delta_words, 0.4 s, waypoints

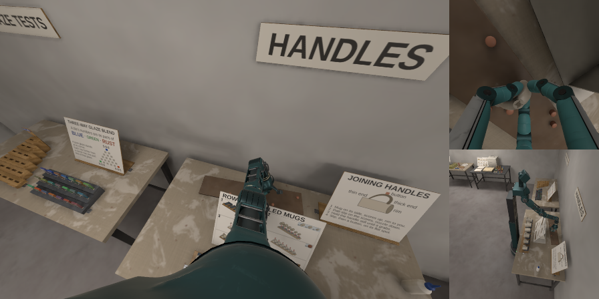R 190 835 394, -12 96 -25, -96 -17 -20, 7, tips 0 -10 152, 12 7 153, -10 6 152. Base. Head 18 48. Camera 893, 0 74 67, 100 0 0

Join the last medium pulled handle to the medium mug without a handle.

R left 8 up 88 away 25 tipnear 1 cw 1 tipright 1 close 7t500509495i485491490m512494493 B500500500
